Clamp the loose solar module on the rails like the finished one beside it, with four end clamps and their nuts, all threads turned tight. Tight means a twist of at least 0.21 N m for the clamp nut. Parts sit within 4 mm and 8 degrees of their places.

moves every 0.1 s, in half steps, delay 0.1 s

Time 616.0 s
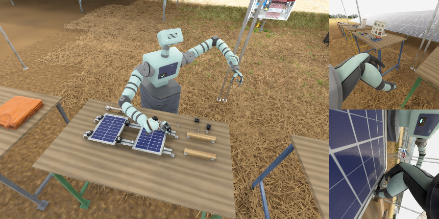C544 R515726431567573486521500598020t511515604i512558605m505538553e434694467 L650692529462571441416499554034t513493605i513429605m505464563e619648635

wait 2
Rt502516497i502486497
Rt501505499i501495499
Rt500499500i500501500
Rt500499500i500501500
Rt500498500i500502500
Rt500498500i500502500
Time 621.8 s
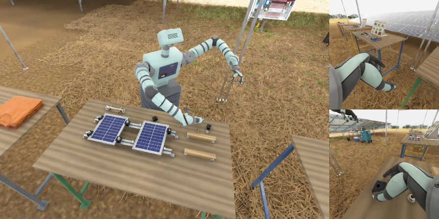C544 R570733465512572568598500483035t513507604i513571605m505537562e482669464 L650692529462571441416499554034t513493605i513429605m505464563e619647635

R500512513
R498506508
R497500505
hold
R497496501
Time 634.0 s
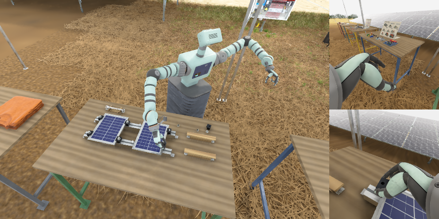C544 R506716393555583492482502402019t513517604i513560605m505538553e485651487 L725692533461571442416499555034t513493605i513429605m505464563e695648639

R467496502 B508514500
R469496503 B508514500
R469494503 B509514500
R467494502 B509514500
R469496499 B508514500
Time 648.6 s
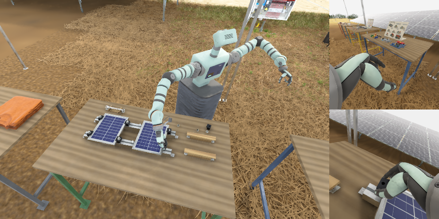C544 R508718393543589487478497403019t511516604i512559605m505538553e510656488 L753692534462571441416499554034t513493605i513429605m505464563e723648640

hold
hold
R498496504499500497500
R495496504498500495500
R495500504498498495500
R498504504498498495500
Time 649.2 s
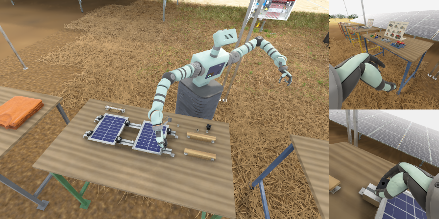C544 R508718393545588487478497403019t511516604i512559605m505538553e510657488 L753692534462571441416499554034t513493605i513429605m505464563e723648640

R499506502
R499508502
R501510503
R500512500
hold
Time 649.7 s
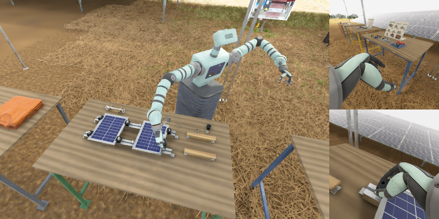C544 R507718393547587486478496402019t512517604i512559605m505538553e510658488 L754692534461571441416499554034t513493605i513429605m505464563e723648640

hold
hold
R500508500
R499504502
R499500502
R499496502
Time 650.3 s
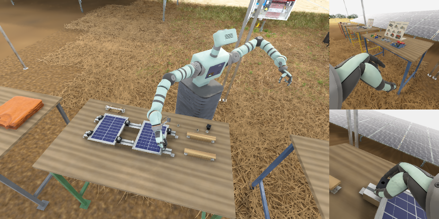C544 R507718393547587486478496402019t513517604i512559605m505538553e510658487 L754692534461571441416499554034t513493605i513429605m505464563e723648640

R499494502
R499494502
hold
R501494503
hold
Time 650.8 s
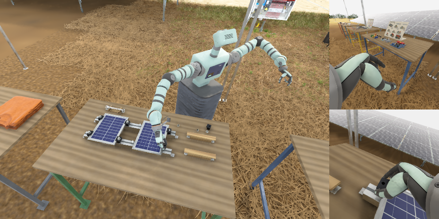C544 R507718393547587487478497402019t512516604i512559605m505538553e510658488 L753692534462571441416499554034t513493605i513429605m505464563e723648640

hold
hold
R502496501503500499500
R502496501505500498500
R502500501504500497500
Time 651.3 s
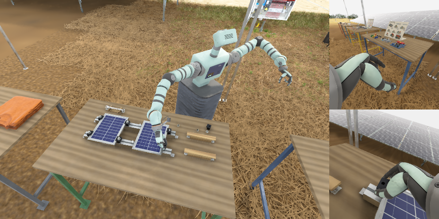C544 R508718393548587488478498402019t511516604i512559605m505538553e510658488 L753692534462571441416499554034t513493605i513429605m505464563e723648640

R504502502504500497500
R502504501
R501506503
R501508503
hold
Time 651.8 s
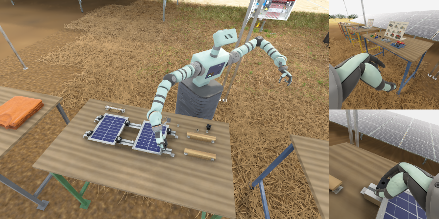C544 R508719393549587490478500402019t512517604i512559605m505538553e512659486 L753692534461571441416499554034t513493605i513429605m505464563e723648640

R499508502
hold
hold
R500506500
R500504500
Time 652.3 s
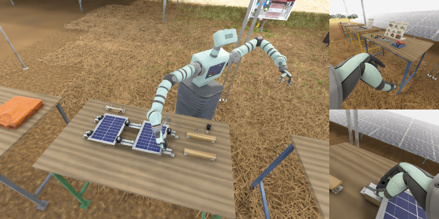C544 R508719393549587490478500402019t512517604i512559605m505538553e512659486 L754692534461571441416499554034t513493605i513429605m505464563e723648640

R501498503
R499494502
R499492502
R501490503
hold
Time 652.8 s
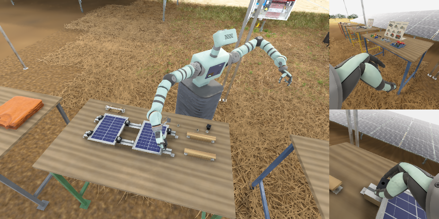C544 R508718392549587490478501402019t511516604i512559605m505538553e511659486 L753692534462571442416499554034t513493605i513429605m505464563e723648640

hold
hold
hold
R498498504
R497498505499500502500
R496498507
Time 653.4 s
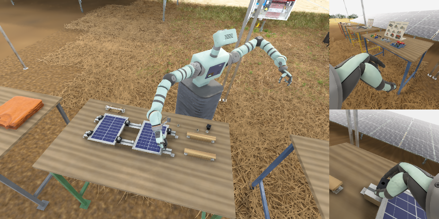C544 R508718393548587490478501402019t511516604i512559605m505538553e511658487 L753692534462571441416499554034t513493605i513429605m505464563e723648640

R496498507499500502500
R497500505501500503500
R500504504501500503500
R500506504
R500510504
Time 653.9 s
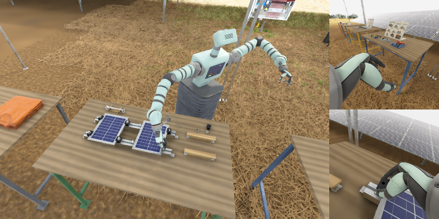C544 R507718393547588489478500402019t512517604i512559605m505538553e511658487 L753692534461571441416499554034t513493605i513429605m505464563e723648640

R499512502
R499512502
hold
hold
R500508500
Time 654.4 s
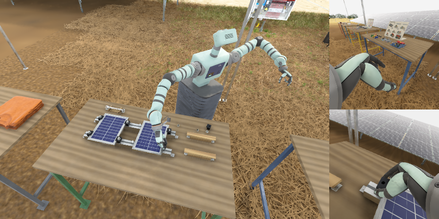C544 R507719394547588489478500402019t513517604i513559605m505538553e511658487 L754692534461571441416499554034t513493605i513429605m505464563e723648640

R500506500
R499500502
R499496502
R499494502
R499494502
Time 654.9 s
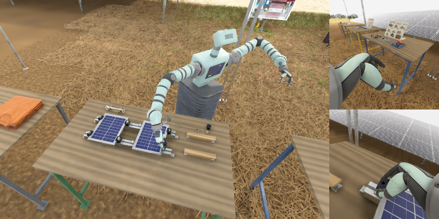C544 R507718394547588490478500402019t512516604i512559605m505538553e510658488 L753692534461571441416499554034t513493605i513429605m505464563e723648640

R499494502
hold
hold
R499496502499500502500
R500494500497500505500
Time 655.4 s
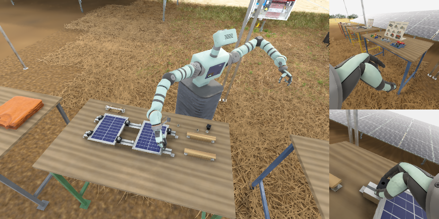C544 R507718394546588490478500402019t511517604i512559605m505538553e510657488 L753692534462571441416499554034t513493605i513429605m505464563e723648640

R498494499496500507500
R498494499498500508500
R500498500499500506500
R500502500498500504500
R499506502
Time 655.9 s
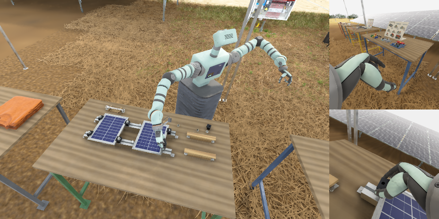C544 R507718393541590488479497402019t511517604i512559605m505538553e510657488 L753692534462571441416499554034t513493605i513429605m505464563e723648640

R499506502
R500508500
R500510500
hold
hold
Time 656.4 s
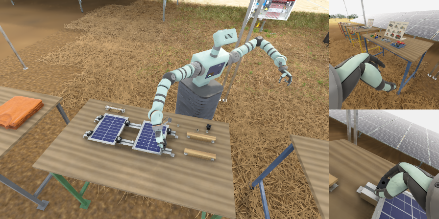C544 R507719393541590487478496402019t512517604i512559605m505538553e511657488 L754692534461571441416499554034t513493605i513429605m505464563e723648640

R500506500
R500504500
R499500502
R501494503
R499492502
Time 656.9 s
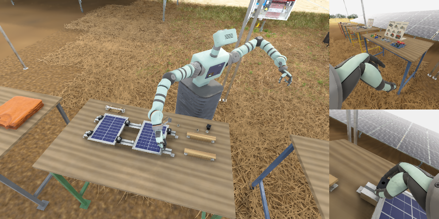C544 R507718393541590488479496402019t512517604i512559605m505538553e510657488 L753692534461571441416499554034t513493605i513429605m505464563e723648640

R499492502
hold
hold
hold
hold
R501496503
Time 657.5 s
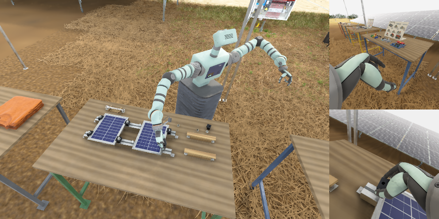C544 R507718393541590488479496402019t511516604i512559605m505538553e510656488 L753692534462571441416499554034t513493605i513429605m505464563e723648640

R503496504499500497500
R506496506499500493500
R506498506499500493500
R504500505498500495500
R504502505498500495500
R503504504
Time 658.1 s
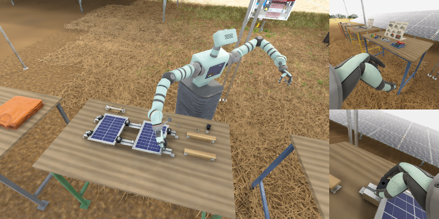C544 R508718393545588487478497402019t511516604i512559605m505538553e510657489 L753692534462571441416499554034t513493605i513429605m505464563e723648640

R501506503
R501506503
R501508503
hold
hold
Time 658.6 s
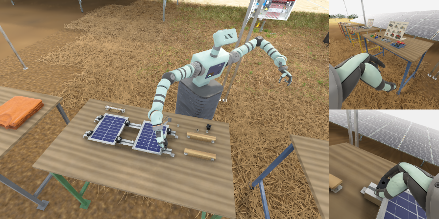C544 R508719393546588486478497402019t512517604i512559605m505538552e510658488 L754692534461571441416499554034t513493605i513429605m505464563e723648640

R499502502
R499498502
R497492501500500496500
R497486501499500490500
R496486503497500485500
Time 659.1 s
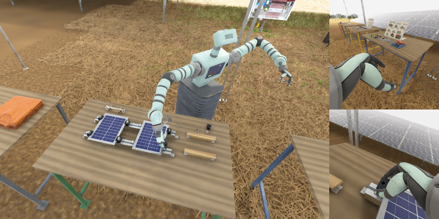C544 R508718393547587487478497402019t512516604i512559605m505538553e509657489 L753692534461571441416499554034t513493605i513429605m505464563e723648640

R496490503494500481500t502519496
R496494503495500479500
R496498503495500479500
R499498502495500484500
R499498502496500491500
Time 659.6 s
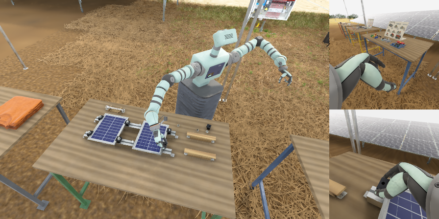C544 R508717393562577484478497403020t511516604i512559605m505538553e509661488 L753692534462571441416499554034t513493605i513429605m505464563e723648640

hold
hold
hold
R501498503501500498500
R499500502
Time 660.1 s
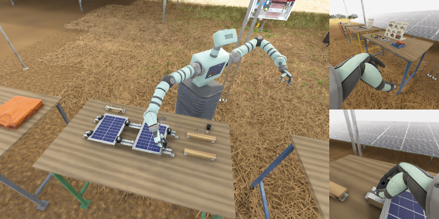C544 R508717393565574483478497403020t511516604i512559605m505538553e509662487 L753692534462571441416499554034t513493605i513429605m505464563e723648640

R500504500
R502506501
R501506503t503520495
R501506503
R501504503
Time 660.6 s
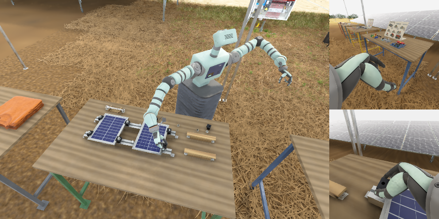C544 R508720393565574483478497403020t512516604i512559605m505538553e510664486 L753692534462571441416499554034t513493605i513429605m505464563e723648640

R499502502
hold
hold
hold
R500498504499502497500
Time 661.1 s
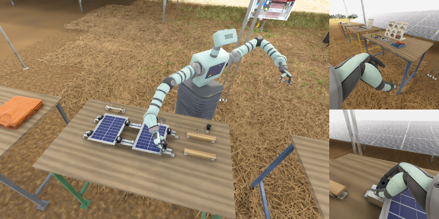C544 R508720393565574483478497403020t512516604i512559605m505538553e510665486 L753692534462571441416499554034t513493605i513429605m505464563e723648640

R500500504496502495500
R498502504493502492500
R498506504491502491500
R498506504494502494500
R501506503
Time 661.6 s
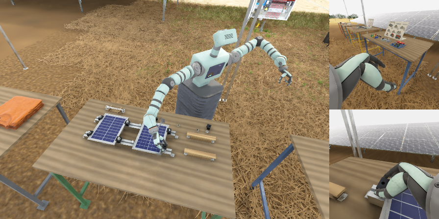C544 R507722393569569478475494403020t512516604i512559605m505538553e509667487 L753692534462571441416499554034t513493605i513429605m505464563e723648640

R501504503498500499500
R501502503
hold
hold
hold
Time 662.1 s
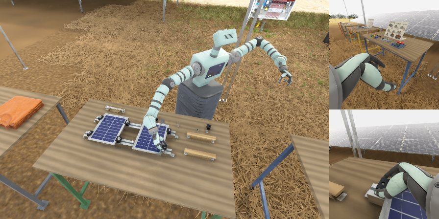C544 R508723393570568478475493403020t512516604i512559605m505538553e509668487 L753692534462571441416499554034t513493605i513429605m505464563e723648640

R502500501503500504500
R502504501507498508500
R502506501509498509500
R502508501507498508500
R502508501504498505500
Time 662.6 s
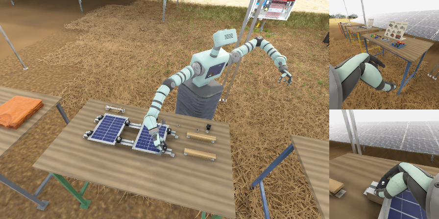C544 R508726393566573482477497403020t512516604i512559605m505538553e511668485 L753692534462571441416499554034t513493605i513429605m505464563e723648640

R501504503
R501502503
hold
Rt500520496
hold
Rt500515497i503485496
